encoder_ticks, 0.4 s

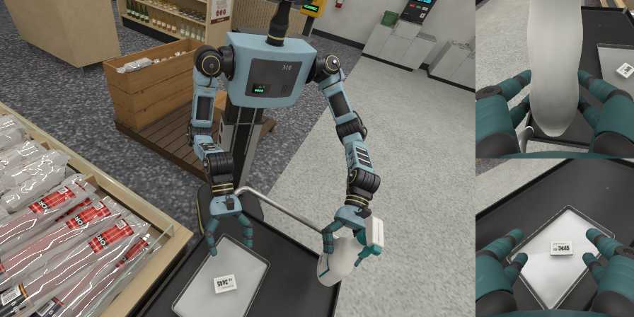R joints 11 6 -1 109 7 -66 94, 610 -244 233, 81 4 -59, 1 -100 -6, 78, tips 19 -47 131, 19 47 131, -19 48 131, -19 -47 131. L joints 49 21 -47 74 -130 39 -96, 697 42 254, 68 -53 -50, -62 -79 -1, 48, tips 19 32 130, 19 -33 131, -19 -33 131, -19 32 131. Torso joints 776. Camera 855 -382 815, -67 28 -69, 24 96 16
2174,2119,2038,3289,2127,1301,3121,78,19,-47,131,19,47,131,-19,48,131,-19,-47,131,2600,2285,1514,2891,569,2495,959,48,19,32,130,19,-33,131,-19,-33,131,-19,32,131,776

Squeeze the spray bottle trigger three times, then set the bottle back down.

2113,2056,2045,3404,2200,1299,3185,78,19,-46,131,19,47,131,-19,48,131,-19,-47,131,2743,2331,1499,2993,678,2819,942,34,19,4,122,19,8,114,-19,10,113,-19,-8,114,776
